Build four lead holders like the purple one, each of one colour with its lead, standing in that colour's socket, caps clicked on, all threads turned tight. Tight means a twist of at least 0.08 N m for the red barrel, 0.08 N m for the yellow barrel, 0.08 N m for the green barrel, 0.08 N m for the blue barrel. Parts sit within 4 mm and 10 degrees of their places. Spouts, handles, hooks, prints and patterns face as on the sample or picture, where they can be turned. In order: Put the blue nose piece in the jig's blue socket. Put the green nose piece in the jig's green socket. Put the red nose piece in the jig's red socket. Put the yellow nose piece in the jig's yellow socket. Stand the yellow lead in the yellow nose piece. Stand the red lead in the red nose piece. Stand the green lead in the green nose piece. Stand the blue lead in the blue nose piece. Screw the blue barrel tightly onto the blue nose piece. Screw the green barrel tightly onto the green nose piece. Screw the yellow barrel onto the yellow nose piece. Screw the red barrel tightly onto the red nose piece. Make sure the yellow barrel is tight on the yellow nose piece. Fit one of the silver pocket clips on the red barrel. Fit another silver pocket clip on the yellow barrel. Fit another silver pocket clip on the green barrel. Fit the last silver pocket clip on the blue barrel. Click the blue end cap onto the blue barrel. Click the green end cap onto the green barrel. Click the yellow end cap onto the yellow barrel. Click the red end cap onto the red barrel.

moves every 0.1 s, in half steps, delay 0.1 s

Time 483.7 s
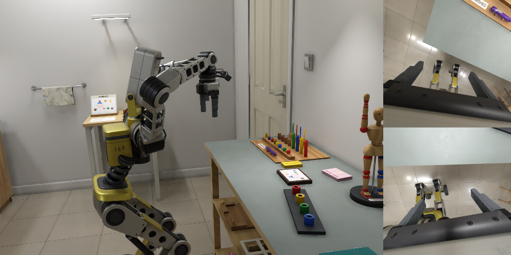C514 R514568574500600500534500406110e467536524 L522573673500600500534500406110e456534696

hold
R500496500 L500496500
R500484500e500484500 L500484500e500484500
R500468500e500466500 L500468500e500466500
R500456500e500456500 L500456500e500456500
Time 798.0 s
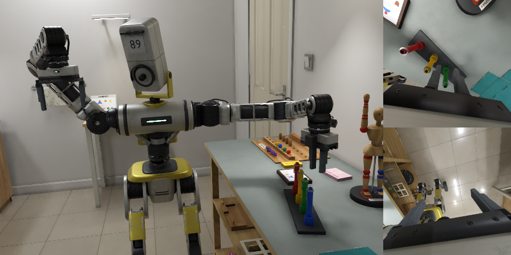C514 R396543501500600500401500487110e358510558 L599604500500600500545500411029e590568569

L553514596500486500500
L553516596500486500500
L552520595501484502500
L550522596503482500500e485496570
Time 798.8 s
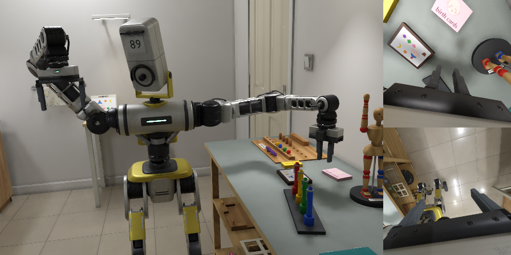C514 R396543501500600500401500487110e358510558 L621612542500600500565500424029e584565603

L539540595500478500500
L535544593500478500500
L531546594500478500500e476508540
L523542597502478499500
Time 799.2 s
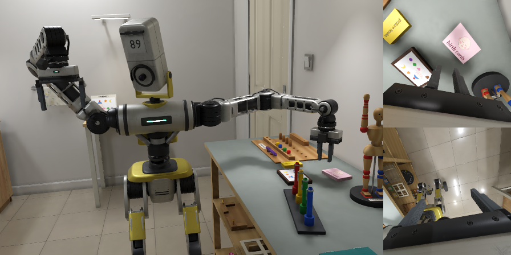C514 R396543501500600500401500487110e358510558 L630621563499600500576500435029e579563614

L513538601502478499500
L501528605500478500500
L489516607500480500500e457502551
L479506607500480500500e452504552
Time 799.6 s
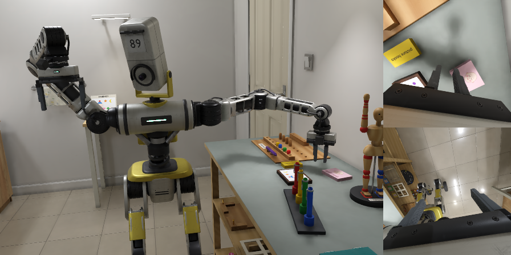C514 R396543501500600500401500487110e358510558 L633629585500600500586500449029e573564623

L473498605500480500500e447502552
L464492604500482500500
L461488597500484500500
L469488569500488500500
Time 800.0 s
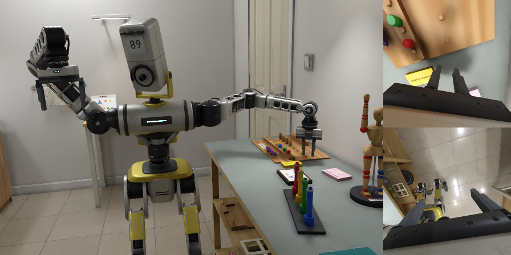C514 R396543501500600500401500487110e358510558 L627629608500600499593500462029e561564635

L480490539501494502500
L486492527501496502500
L486494524e485464504
L485494525500498500500e496406485
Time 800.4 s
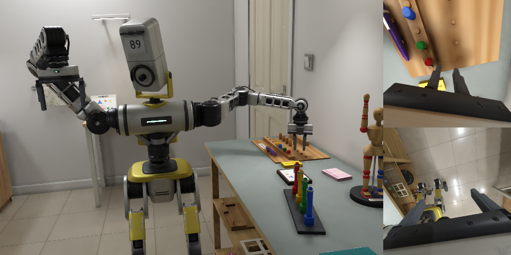C514 R396543501500600500401500487110e358510558 L622627619500600500595500468029e553562640

L486494527500496500500e503390472
L484492531e503406466
L476490546500494500500e504408455
L467488564500490500500e504410445
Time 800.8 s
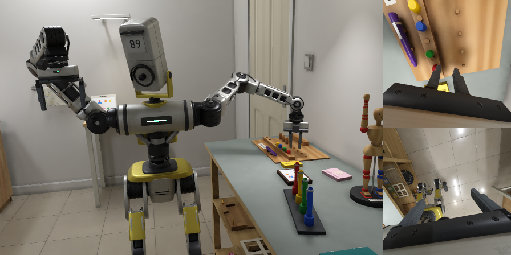C514 R396543501500600500401500487110e358510558 L618626625500600500595500470029e553542635

L463486574500486500500e505428449
L459486580500484500500e504452463
L463492574500482500500e501474479
L474504550500484500500e502494490
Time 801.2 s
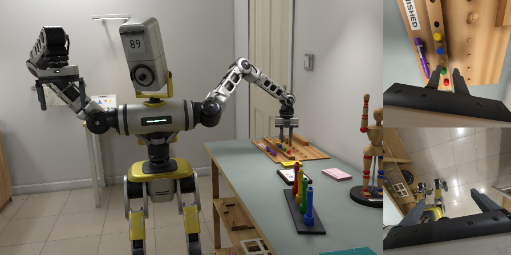C514 R396543501500600500401500487110e358510558 L611623641500600500598500479029e554527625

L486510524500490500500e503502497
Le503502500
L498502501
hold
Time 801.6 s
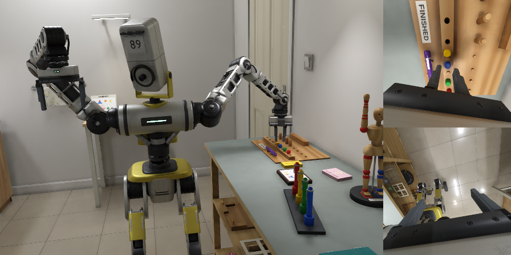C514 R396543501500600500401500487110e358510558 L607624648500600500599500487029e554526624

hold
hold
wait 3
L503516500e515508496
L504534502e525516493
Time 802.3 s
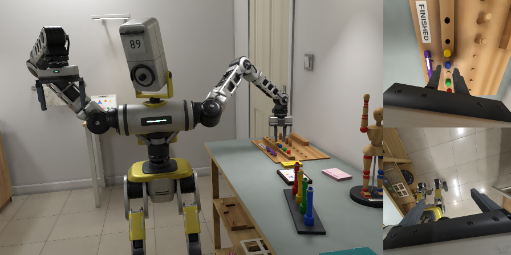C514 R396543501500600500401500487110e358510558 L607624648500600500599500487029e554526624

L504536502e520518496
L502528499e511514501
L500514500e505508503
Le501502502
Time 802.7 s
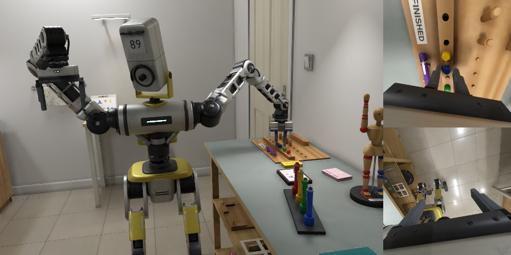C514 R396543501500600500401500487110e358510558 L607631648500600500599500487029e558529623

hold
L500500500500500500471
hold
hold
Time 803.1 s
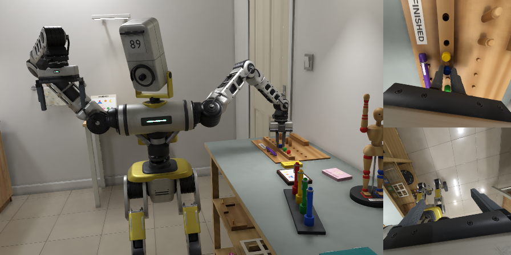C514 R396543501500600500401500487110e358510558 L607631648500600500599500487016e558530623

hold
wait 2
L504480492
L509460480
L523460450
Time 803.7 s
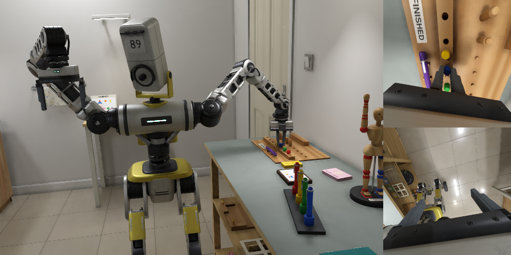C514 R396543501500600500401500487110e358510558 L608628647500600500599500487016e558529623

L538470420
L544482402
L546490398
L544496396e534494446
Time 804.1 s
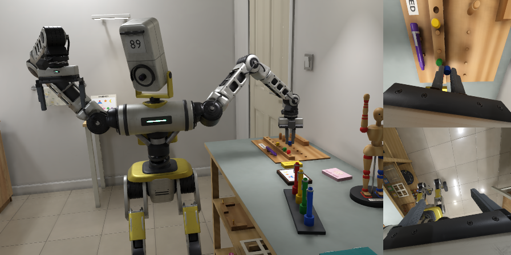C514 R396543501500600500401500487110e358510558 L616622630500600501599500487016e561523614

L542500396e532496445
L536500393e528498446
L528500392e522498448
L518500390e518496449
